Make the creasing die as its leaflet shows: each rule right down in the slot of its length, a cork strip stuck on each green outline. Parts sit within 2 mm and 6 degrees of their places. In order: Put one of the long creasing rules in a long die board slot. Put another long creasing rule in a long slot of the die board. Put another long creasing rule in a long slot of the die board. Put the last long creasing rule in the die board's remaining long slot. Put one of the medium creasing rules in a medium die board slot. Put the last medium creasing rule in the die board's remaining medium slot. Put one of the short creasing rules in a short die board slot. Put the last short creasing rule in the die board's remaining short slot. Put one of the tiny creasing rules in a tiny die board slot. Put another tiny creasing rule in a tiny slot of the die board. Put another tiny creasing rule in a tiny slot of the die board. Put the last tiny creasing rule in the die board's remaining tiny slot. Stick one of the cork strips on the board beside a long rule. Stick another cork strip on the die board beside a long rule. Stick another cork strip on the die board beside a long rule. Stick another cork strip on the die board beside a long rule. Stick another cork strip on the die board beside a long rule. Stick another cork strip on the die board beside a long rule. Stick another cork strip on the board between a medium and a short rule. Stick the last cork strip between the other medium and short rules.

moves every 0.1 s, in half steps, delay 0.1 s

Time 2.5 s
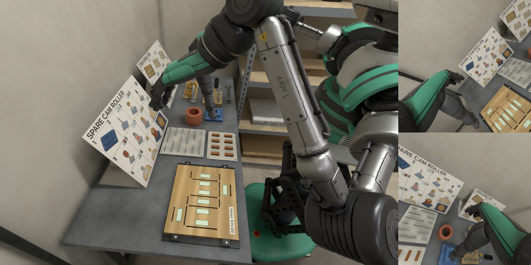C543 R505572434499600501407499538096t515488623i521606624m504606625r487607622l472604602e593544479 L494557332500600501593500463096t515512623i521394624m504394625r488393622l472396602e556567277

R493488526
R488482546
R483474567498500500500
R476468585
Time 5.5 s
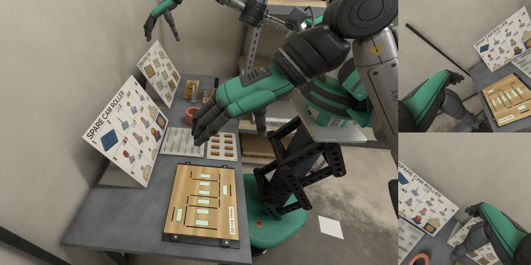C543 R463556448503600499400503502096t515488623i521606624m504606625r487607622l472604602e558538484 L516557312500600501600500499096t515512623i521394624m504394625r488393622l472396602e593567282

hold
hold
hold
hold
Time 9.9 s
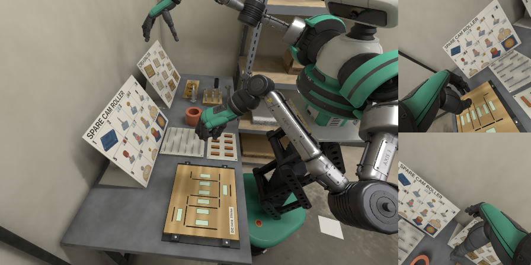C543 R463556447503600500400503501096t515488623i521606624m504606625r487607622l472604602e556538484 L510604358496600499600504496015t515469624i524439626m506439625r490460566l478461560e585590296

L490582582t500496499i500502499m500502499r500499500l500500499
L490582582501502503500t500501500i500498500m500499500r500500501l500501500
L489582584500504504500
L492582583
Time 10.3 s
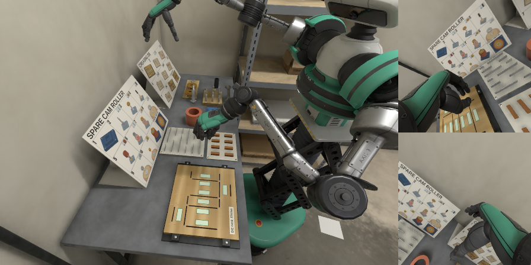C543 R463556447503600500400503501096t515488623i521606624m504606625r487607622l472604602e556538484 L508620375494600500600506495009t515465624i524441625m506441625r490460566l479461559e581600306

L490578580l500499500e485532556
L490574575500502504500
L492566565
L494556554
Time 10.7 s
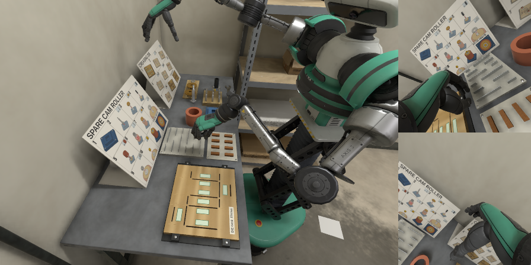C543 R463556447503600500400503501096t515488623i521606624m504606625r487607622l472604602e556538484 L505636392492600499599508493012t515467624i523440625m506440625r490460566l478461560e578607318

L495542535
L496534520
L497526507
L501520503500500500500
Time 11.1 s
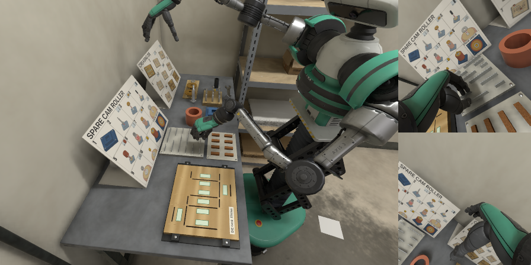C543 R463556447503600499400503501096t515488623i521606624m504606625r487607622l472604602e556538484 L504645399491600499599509492012t515467624i523440625m506440625r490460566l478461560e578610325

hold
hold
hold
hold
L500500500
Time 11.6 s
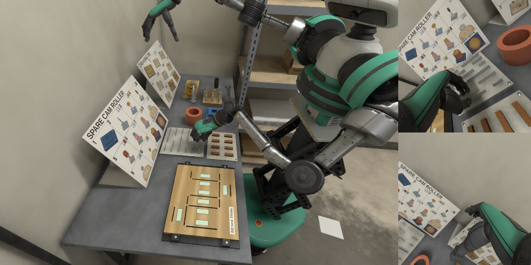C543 R463556447503600499400503501096t515488623i521606624m504606625r487607622l472604602e556538484 L504648400491600499599509492012t515467624i523440625m506440625r490460566l478461560e578611326

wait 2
L499506497
L499514497
L499526497500498500500
L498530499499498502500
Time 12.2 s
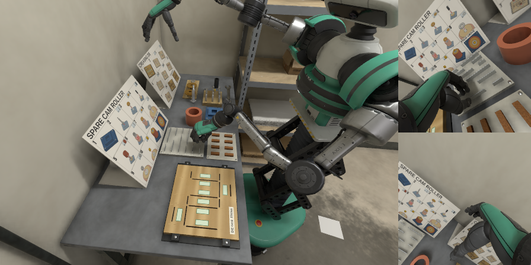C543 R463556447503600499400503501096t515488623i521606624m504606625r487607622l472604602e556538484 L504650400491600499599509492012t515467624i523440625m506440625r490460566l478461560e579611325

L498526499
L500518500
hold
hold
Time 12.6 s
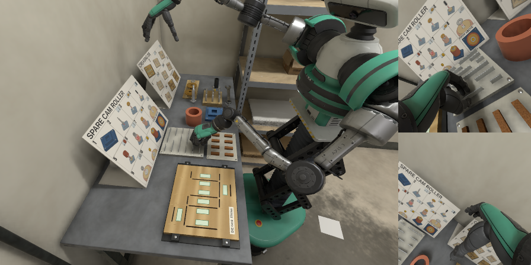C543 R463556447503600499400503501096t515488623i521606624m504606625r487607622l472604602e556538484 L504655400491600499599509493012t515467624i523440625m506440625r490460566l478461560e580613326

hold
Lt500498500i500502500m500502500
Lt500496500i500504500m500504500
Lm500504500
Lt500497500i500504500m500504500
Lt500497500i500504500m500504500
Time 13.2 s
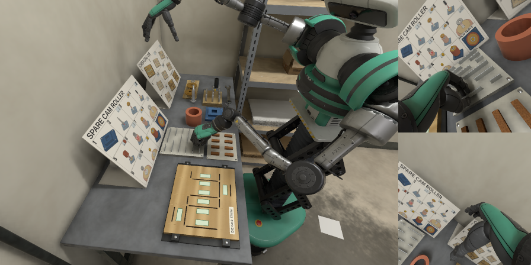C543 R463556447503600499400503501096t515488623i521606624m504606625r487607622l472604602e556538484 L504655400491600499599509493006t515464624i523443625m506443625r490460566l478461560e580613326

Lt500497500i500504500m500505500
Lt499497500i500505500m500504500
Lt500498499i500501499m500501499
Lt501491496i499503498m500503497r500500498l501500498
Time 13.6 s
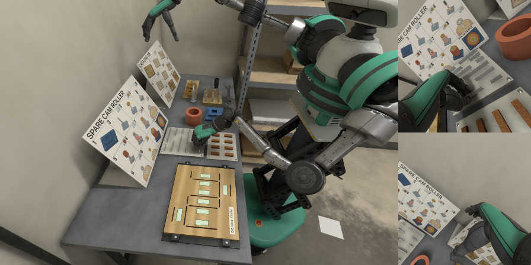C543 R463556447503600499400503501096t515488623i521606624m504606625r487607622l472604602e556538484 L504655400491600499599509493000t515462625i524447626m506447626r490460566l478461560e580613326

Lt502484494i498505497m500506496r500500497
Lt502484494i498506497r500500497l501500497
Lt501486495m499507497r500500497
Li499507498r500500497l500500498
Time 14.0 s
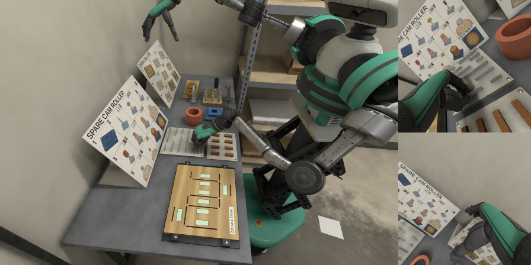C543 R463556447503600499400503501096t515488623i521606624m504606625r487607622l472604602e556538484 L504655400491600499599509493000t516459623i523447625m507447625r490460564l479461557e580613326

Lr500500497l500500498
Lr500500497l500500498
hold
Lr500499497l500499498
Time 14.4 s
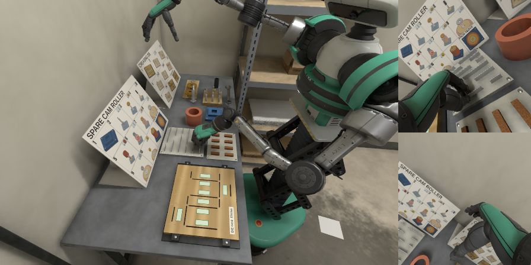C543 R463556447503600499400503501096t515488623i521606624m504606625r487607622l472604602e556538484 L504655400491600499599509493000t515460624i524447625m506447625r490460560l479460554e580613326

L500496500
L500494500
L500490500r499499499l500499498
L501484498
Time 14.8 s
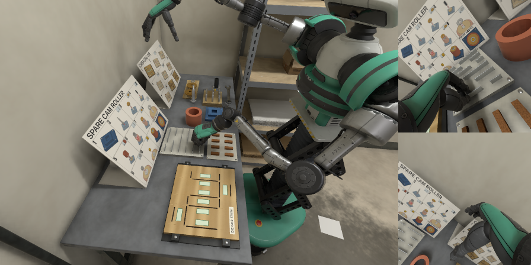C543 R463556447503600499400503501096t515488623i521606624m504606625r487607622l472604602e556538484 L503655400491600499599509493000t515460624i524448625m506447625r490459558l479459553e580613326

L501478498e491490495
L501468492500504500500t502486495r500499499
L503456482500508500500
L503454469500518500500
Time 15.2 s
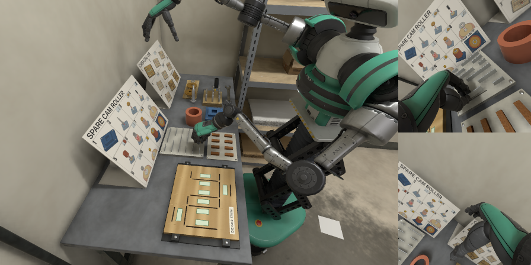C543 R463556447503600499400503501096t515488623i521606624m504606625r487607622l472604602e556538484 L504650399490600499599509492000t515460624i524447625m506447625r490458556l478459551e579611325

L502464462500528500500
L503480458498536499500
L505490459500540500500
L505494459500540500500
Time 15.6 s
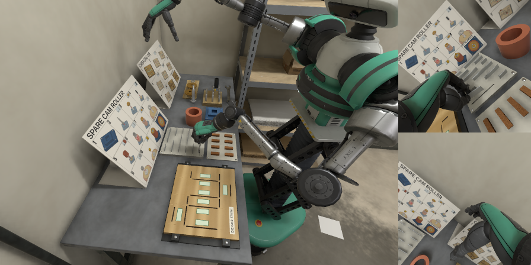C543 R463556447503600499400503501096t515488623i521606624m504606625r487607622l472604602e556538484 L504643391490600500595509472000t516460624i524447625m506447625r490458556l478459551e580606315

L504498461500540500500
L504500461500540500500
L504500461500540500500
L503500458500540500500
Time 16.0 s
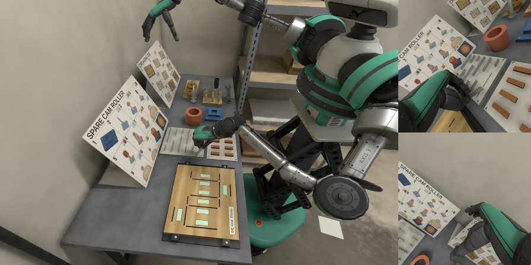C543 R463556447503600499400503501096t515488623i521606624m504606625r487607622l472604602e556538484 L505643384490599502584510446000t516460624i524447625m506447625r490458556l478459551e584600304

L503500458500540500500
L503500458500538500500
L504500461500538500500
L504500461500540500500
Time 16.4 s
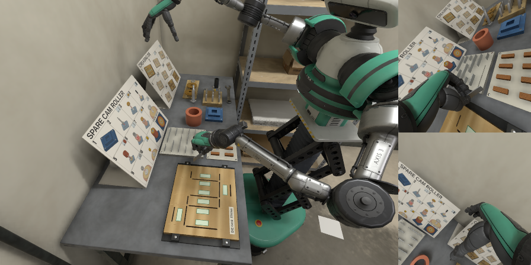C543 R463556447503600499400503501096t515488623i521606624m504606625r487607622l472604602e556538484 L506643376490599505566510426000t516460624i524447625m506447625r490458556l478459551e586593297

L503500460500540500500
L503500460500540500500
L503500458498540499500
L504498461497540501500
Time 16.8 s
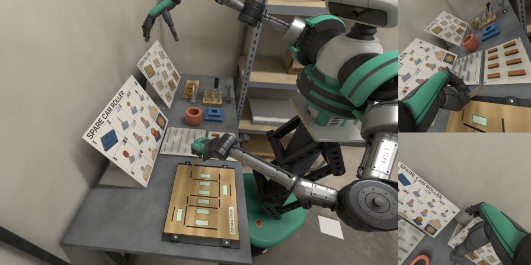C543 R463556447503600499400503501096t515488623i521606624m504606625r487607622l472604602e556538484 L507643368492599507543510410000t516460624i524447625m506447625r490458556l478459551e587589294

L504498461499540502500
L504500463500540500500
L503500460498540499500
L503504460498538499500
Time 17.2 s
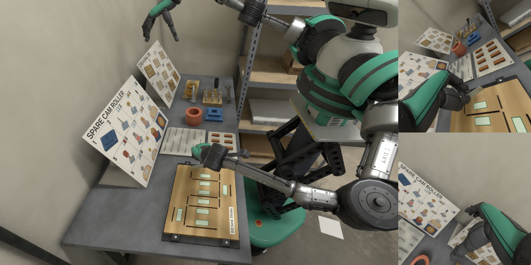C543 R463556447503600499400503501096t515488623i521606624m504606625r487607622l472604602e556538484 L508643360493599508517509402000t516460624i524447625m506447625r490458556l478459551e586588294

L504510457498536499500
L504518463500530500500
L503524475500518500500
L502524490e494502504
